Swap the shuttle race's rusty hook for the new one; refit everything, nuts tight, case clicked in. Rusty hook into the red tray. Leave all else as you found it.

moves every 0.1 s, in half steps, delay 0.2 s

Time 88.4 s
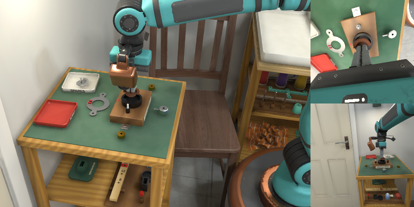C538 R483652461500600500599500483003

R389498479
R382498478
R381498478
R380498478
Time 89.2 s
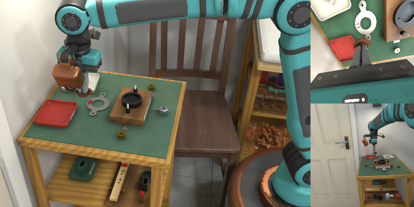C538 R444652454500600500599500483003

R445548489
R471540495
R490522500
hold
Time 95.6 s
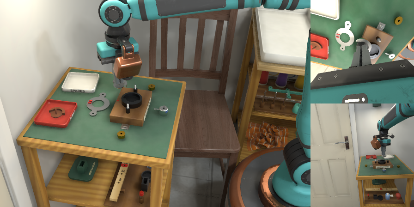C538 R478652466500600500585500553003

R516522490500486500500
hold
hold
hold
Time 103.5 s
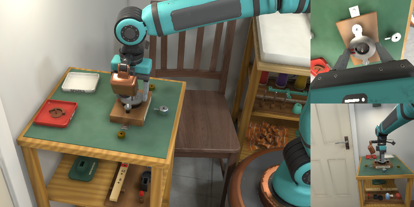C538 R484661461500600500599500483073

hold
R501492492
R497484474
R493480448
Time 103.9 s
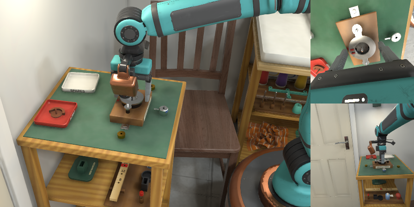C538 R484661461500600500599500483085

R488486419
R484494399
R482498385
R483506391498500500500
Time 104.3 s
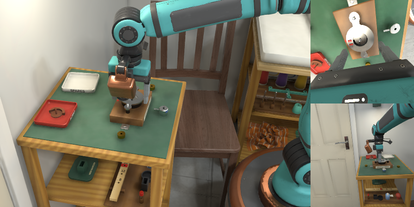C538 R482659449500600501599500483085

R487520405
R490532431
R495536458
R499526480
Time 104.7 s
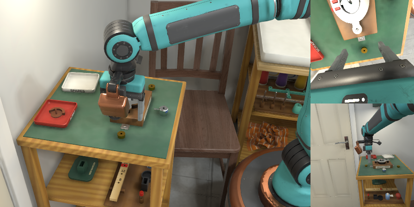C538 R480661433500600501599500483085

R501514494
hold
hold
hold
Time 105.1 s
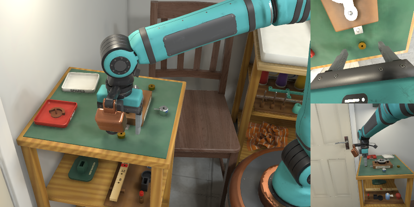C538 R479666429500600500599500483085

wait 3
R502498502
hold
hold
R502510502500500500460
R502522502500500500460
R502530502500500500468
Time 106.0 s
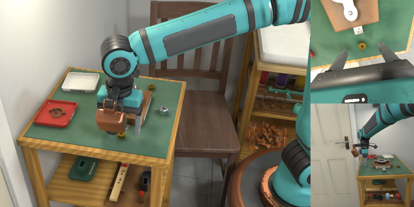C538 R479666429500600500599500483083

R502528502
R502518502
hold
hold
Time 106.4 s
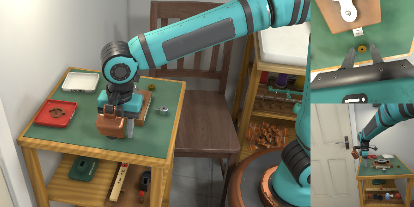C538 R479671429500600500599500483040

hold
R502496500500500500460
hold
hold
R502498502
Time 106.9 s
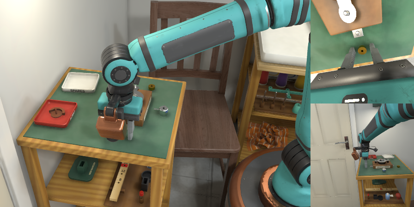C538 R479672429500600500599500483030

R502496502
R502480502500498500500
R503460504500494500500
R503432516500476500500
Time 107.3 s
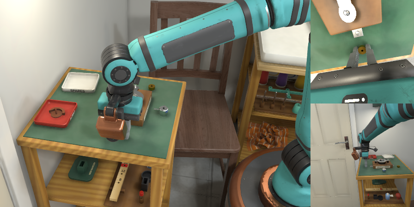C538 R479670429500600500599500483020

R505414530500452500500
R508406545500424500500
R513414558500404500500
R513438565500390500500
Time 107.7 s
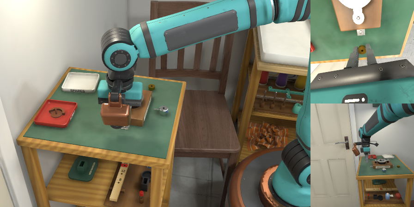C538 R480658433500600500600500508020

R511466566500388500500
R509494560500398500500
R510510550502414501500
R507524534501440501500
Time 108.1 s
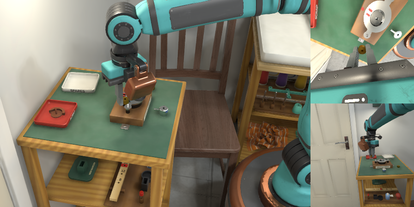C538 R481651445500600499574500567020

R506528519501464502500
R503524508
R502512503
hold
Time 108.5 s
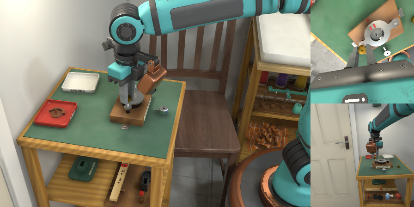C538 R482655449500600500552500585020

R503498501500500500500
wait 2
R502502499
R502506499
R502514499
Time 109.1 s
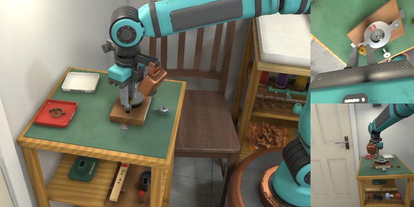C538 R482656449500600500552500585020

R503518501500504500500
R503514501500520500500
R501506502500544500500
R503500501500578500500
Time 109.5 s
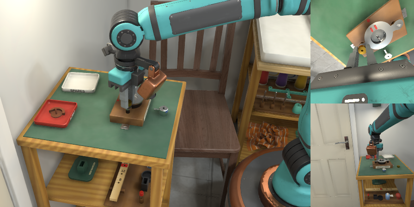C538 R482659449500600500557500582020

R503500500500608500500
R503500500500626500500
R502500501500634500500
R502500501500634500500
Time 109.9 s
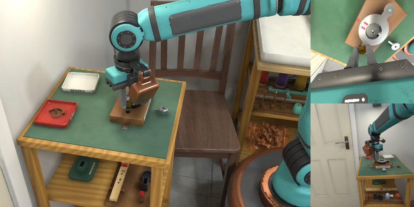C538 R482659449500600500591500541020

R502500500500634500500
R502500500500634500500
R502500500500636500500
R502500499500636500500
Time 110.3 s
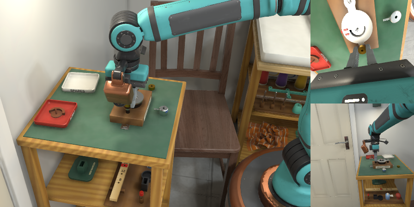C538 R482659449500600500593500462020

R501500502500636500500
R501500501500634500500
R502500501500634500500
R502500501500634500500
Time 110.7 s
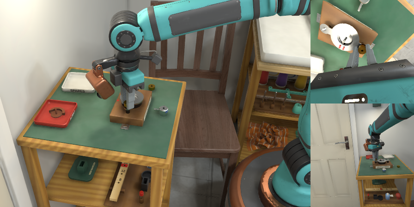C538 R482659449500600500535500406020

R502500500500634500500
R500500500500634500500
R500500500500634500500
R501500502500636500500
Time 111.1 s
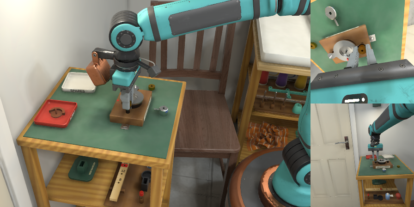C538 R482659449500600500457500410020

R501500502500636500500
R502500501500636500500
R502500501500634500500
R502500501500634500500
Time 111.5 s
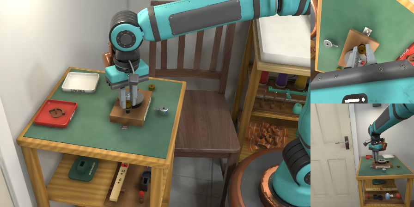C538 R482659449500600500404500470020

R502500502500634500500
R502500502500634500500
R503500501500634500500
R501500502500634500500
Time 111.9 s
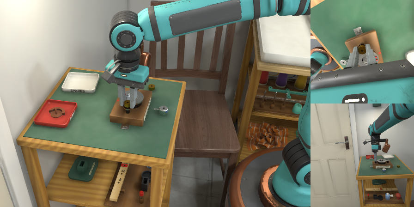C538 R482659449500600500413500549020

R501500502500628500500
R502500501500590500500
R502500501500546500500
hold
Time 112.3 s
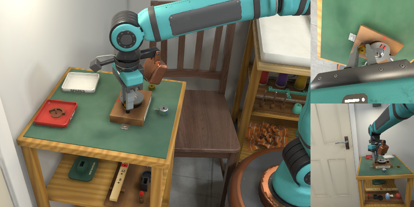C538 R482659449500600500469500595020

hold
hold
R502500501500480500513
R502500501500456500500
R502498501500420500500
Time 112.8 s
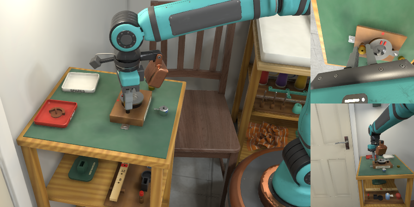C538 R482659449500600500474500597020

R502496501500392500500
R502494501500374500500
R503496500500368500500
R503496500500366500500
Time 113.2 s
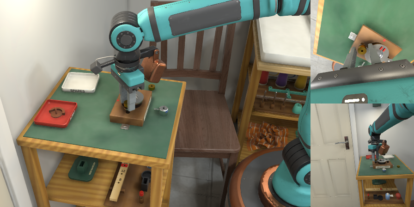C538 R482659449500600500431500572033

R503496501501366502500
R503496501501366502500
R502498500500366500500
R502498500500366500500
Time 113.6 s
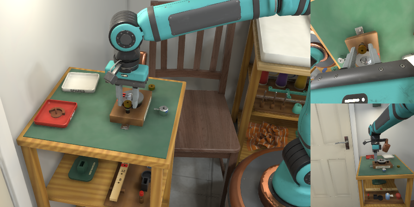C538 R482659449500600500401500489033

R500498500500366500500
R502498501499366502500
R503498500500366500500
R503498500500366500500
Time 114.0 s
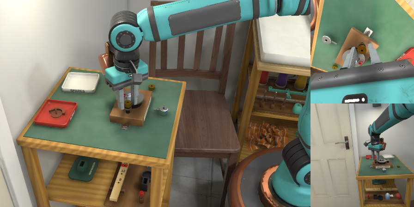C538 R482659449500600500432500427033

R502498499500366500500
R502498501498366500500
R502498502498368500500
R502496500500368500500
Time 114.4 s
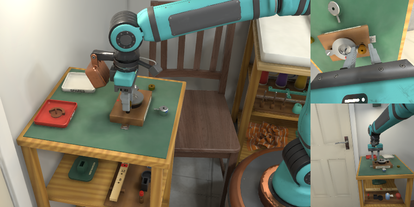C538 R482659449500600500507500400033

R502496501500366500500
R501498498500366500500
R501498501500366500500
R501498502500366500500
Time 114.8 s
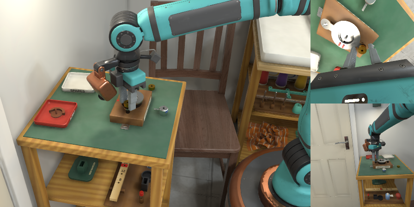C538 R482659449500600500578500437033

R503498501500366500500
R502498500500366500500
R502498500500366500500
R500496500500366500500
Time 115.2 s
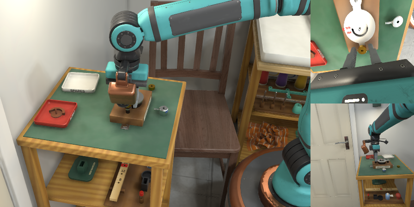C538 R482659449500600500599500514033

R502496501500374500500
R502498501498412499500
hold
R500498500500488500500
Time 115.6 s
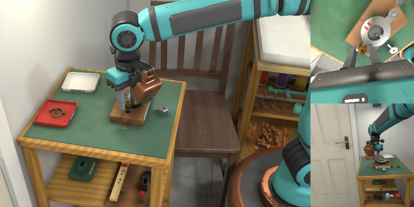C538 R482659449499600500560500580033

hold
hold
hold
R503498501
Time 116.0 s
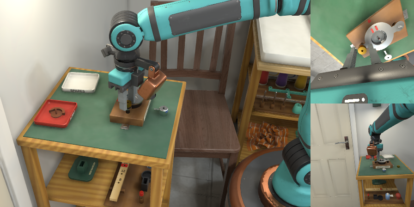C538 R482659449500600500551500586033

R503498501500512500467
R503498501500530500500
R503498501500562500500
R503498501500594500500
R503498500500620500500
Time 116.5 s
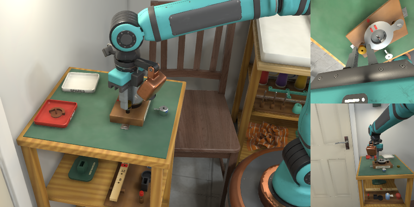C538 R482659449500600500559500580021

R503498500500630500500
R503498499500634500500
R502498501500634500500
R502498500500634500500
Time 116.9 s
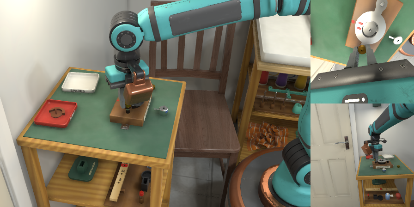C538 R482659449500600500597500522020

R502498500500634500500
R502498499500634500500
R503498501500634500500
R503498500500634500500
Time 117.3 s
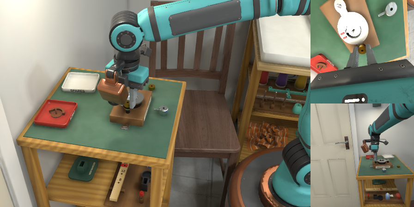C538 R482659449500600500577500436020

R502498501500634500500
R502498501500634500500
R502498501500634500500
R502498500500634500500
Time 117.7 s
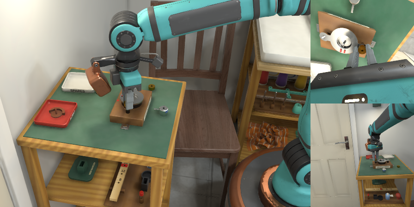C538 R482659449500600500516500401020

R502498500500634500500
R503498501500634500500
R503498501500632500500
R501498501500632500500
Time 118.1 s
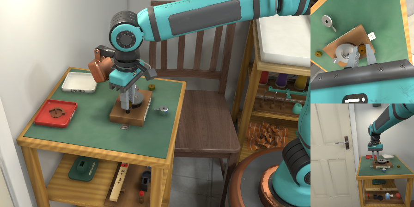C538 R482659449500600500431500428020

R502498501500634500500
R502498501500634500500
R502498500500634500500
R502498500500634500500
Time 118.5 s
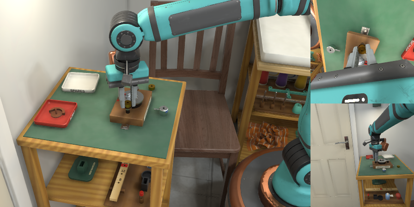C538 R482659449500600500400500490020

R502498502500634500500
R503498501500634500500
R503498500500634500500
R503498500500610500500
